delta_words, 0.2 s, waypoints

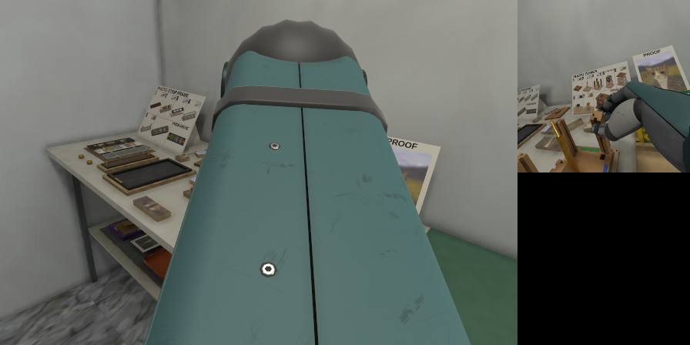R 15 349 712, -49 47 73, 74 -21 63, 14, tips 15 30 125, 22 59 126, 4 61 125. Base. Camera 535, 2 39 92, 100 -5 0

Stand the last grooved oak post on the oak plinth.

R left 10 down 12 away 19 ccw 1 tipleft 1 close 14t503521493i498485494m500495498 B500500500
